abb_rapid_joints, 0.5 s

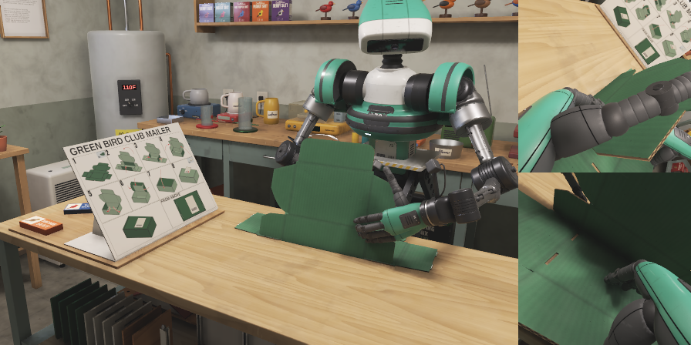R joints 29 22 -60 117 0 -73 57, 412 58 8, 10 18 -98, 96 24 14, 96, tips 12 -25 117, 21 102 125, 6 111 125, -12 107 121, -28 104 103. L joints 35 35 -14 72 102 -91 10, 485 193 105, -58 -75 -31, -81 50 30, 75, tips 121 -16 53, 21 -104 125, 6 -106 124, -12 -109 121, -29 -104 102. Torso joints 266. Base. Camera 1504 646 522, -74 -61 -28, -64 77 0
T_ROB_R: MoveAbsJ [28.7,22.2,-60.5,116.6,0.1,-73.0,56.7], vmax, fine, tool0;
T_ROB_R: g_MoveTo 96.0;
T_ROB_R: Set_thumb [12.4,-25.1,117.2];
T_ROB_R: Set_index [20.7,102.1,125.3];
T_ROB_R: Set_middle [5.6,110.9,124.6];
T_ROB_R: Set_ring [-12.2,107.4,121.3];
T_ROB_R: Set_little [-28.2,103.8,102.6];
T_ROB_L: MoveAbsJ [35.4,35.0,-13.9,71.8,101.7,-91.3,10.4], vmax, fine, tool0;
T_ROB_L: g_MoveTo 74.6;
T_ROB_L: Set_thumb [120.7,-15.7,53.0];
T_ROB_L: Set_index [21.4,-104.4,124.7];
T_ROB_L: Set_middle [6.3,-106.0,123.8];
T_ROB_L: Set_ring [-11.9,-108.5,120.5];
T_ROB_L: Set_little [-29.2,-104.2,102.0];
Set_torso [265.5];
Set_base [0.0,0.0,0.0];

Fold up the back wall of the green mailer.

T_ROB_R: MoveAbsJ [28.8,21.6,-60.4,115.5,0.8,-73.4,56.7], vmax, fine, tool0;
T_ROB_R: Set_thumb [13.9,-23.8,117.9];
T_ROB_R: Set_index [20.9,105.5,124.2];
T_ROB_R: Set_middle [4.0,105.1,126.2];
T_ROB_R: Set_ring [-12.3,107.2,121.4];
T_ROB_R: Set_little [-27.9,104.0,102.8];
T_ROB_L: MoveAbsJ [43.5,29.8,-14.0,52.1,106.1,-93.2,28.7], vmax, fine, tool0;
T_ROB_L: g_MoveTo 74.9;
T_ROB_L: Set_thumb [120.7,-15.6,52.9];
T_ROB_L: Set_index [20.7,-105.8,124.3];
T_ROB_L: Set_middle [2.9,-106.5,124.8];
T_ROB_L: Set_ring [-13.9,-103.6,123.1];
T_ROB_L: Set_little [-28.1,-104.4,102.0];
Set_base [0.1,0.0,0.0];
